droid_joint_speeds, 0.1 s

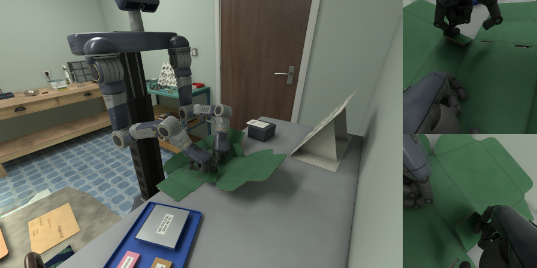R joints -4 5 -5 101 10 -67 -14, 475 -106 819, 5 2 -100, 92 38 5, 30, tips 16 16 107, 16 77 107, 6 44 75, -10 41 66, -21 39 60. L joints -18 12 8 88 24 -82 -28, 425 39 782, -26 -7 -96, -71 69 14, 30, tips 16 -15 107, 16 -77 107, 6 -44 74, -10 -40 66, -22 -39 60. Torso joints 597. Base. Camera 883 -583 1305, -58 68 -44, 77 63 -5

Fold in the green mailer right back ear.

[-0.06, 0.12, -0.06, -0.38, -0.04, 0.28, 0.08, 0.68, 0.000, 0.000, 0.000, 0.000, 0.000, 0.000, 0.000, 0.000, 0.000, 0.000, 0.000, 0.000, 0.000, 0.000, 0.000, 0.00, -0.01, 0.00, 0.01, 0.00, 0.00, 0.00, 0.61, 0.000, 0.000, 0.000, 0.000, 0.000, 0.000, 0.000, 0.000, 0.000, 0.000, 0.000, 0.000, 0.000, 0.000, 0.000, 0.000, 0.000, 0.000, 0.00]
